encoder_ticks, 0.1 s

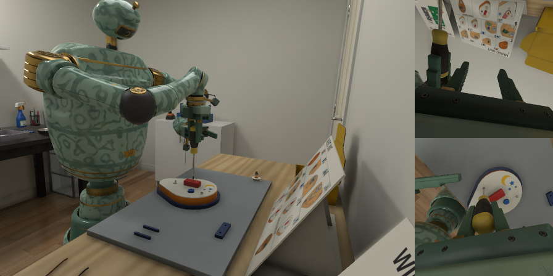R joints 82 -1 -73 96 126 -137 -105, 397 69 976, 1 1 -100, 93 -37 1, 29. L joints 77 69 -125 141 -44 -69 -45, 406 171 968, 87 -49 -5, 49 87 0, 56. Torso joints 304. Base. Camera 795 -705 1150, -40 90 -19, 91 42 4
2983,2040,1214,3138,3479,488,853,29,2920,2834,631,3655,1546,1262,1536,56,304,0,0,2048

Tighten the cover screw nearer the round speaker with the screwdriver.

3022,2047,1167,3131,3467,562,1118,19,2918,2832,631,3651,1544,1262,1539,56,305,0,0,2048
